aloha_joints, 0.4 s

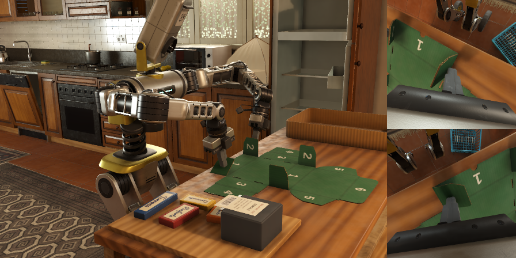R joints 95 24 -104 114 -90 61 -78, 350 13 899, 0 28 -96, 21 94 27, 0. L joints 104 77 -116 121 -75 63 -132, 351 248 898, 0 -39 -92, -19 90 -38, 0. Torso joints 387. Base. Camera 1086 -1204 1405, -56 79 -26, 82 57 -3
[1.817, 1.341, -2.029, 2.109, -1.310, 1.096, -2.297, 0.00, 1.666, 0.420, -1.814, 1.996, -1.574, 1.067, -1.360, 0.00, 0.387, 0.000, 0.000, 0.000]

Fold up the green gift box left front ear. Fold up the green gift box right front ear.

[1.841, 1.287, -2.035, 2.135, -1.322, 1.086, -2.212, 0.00, 1.647, 0.332, -1.861, 1.936, -1.610, 1.086, -1.324, 0.00, 0.388, 0.000, 0.000, 0.000]
